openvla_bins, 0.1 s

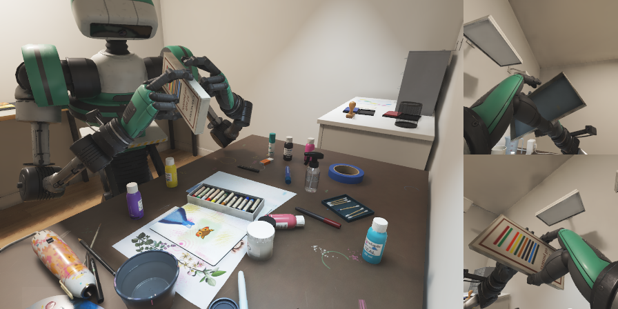R -108 -127 562, 82 -21 53, 24 -71 -66, 86, tips 15 -1 125, 24 100 126, 6 99 125, -10 43 56, -22 41 51. L -110 -163 602, -82 23 -52, -22 72 66, 96, tips 15 12 123, 24 -106 124, 6 -107 125, -10 -40 66, -21 -39 60. Base. Camera 406, 0 -93 -37

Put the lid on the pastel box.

128 128 128 128 128 128 188 128 128 128 128 128 128 128 128 128 128 128 128 128 128 128 136 125 133 129 128 127 255 128 128 128 128 128 128 128 128 128 128 128 128 128 128 128 128 128 128
